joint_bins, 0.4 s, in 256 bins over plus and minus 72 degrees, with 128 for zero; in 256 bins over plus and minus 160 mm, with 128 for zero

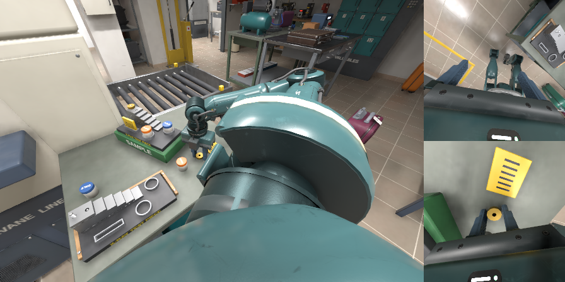R joints 106 102 -124 127 -104 78 -67, 275 -421 12, 0 -1 -100, -100 -7 0, 33. L joints 131 50 -95 123 -53 98 -105, 307 174 296, 0 0 -100, 0 -100 0, 110. Torso joints 358. Base. Head -65 43. Camera 63 -75 470, 30 -66 -69, -91 -42 0

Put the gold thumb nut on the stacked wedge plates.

129 129 131 129 130 131 127 46 128 128 128 128 128 128 128 255 128 128 128 128 128 128
